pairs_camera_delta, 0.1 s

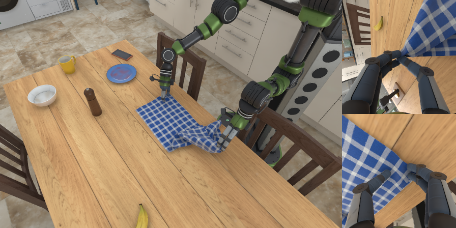R -34 -99 1202, -3 63 78, 20 -76 62, 35, tips 0 -26 145, 12 25 146, -12 26 146. L 201 124 835, -54 83 17, 42 9 90, 0, tips 0 7 145, 12 -4 146, -12 -4 147. Camera 1640, 0 -64 -77

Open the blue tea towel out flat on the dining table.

R: position x=+1 y=+1 z=+2 rotation rx=+0.0 ry=+0.0 rz=+0.0 grip=-9 thumb thumb_x=+0 thumb_y=+4 thumb_z=+0 index index_x=+0 index_y=-3 index_z=+0 middle middle_x=+0 middle_y=-5 middle_z=+0 | L: position x=-1 y=+0 z=+0 thumb thumb_x=+0 thumb_y=-26 thumb_z=-16 index index_x=+0 index_y=+17 index_z=-10 middle middle_x=+0 middle_y=+22 middle_z=-12
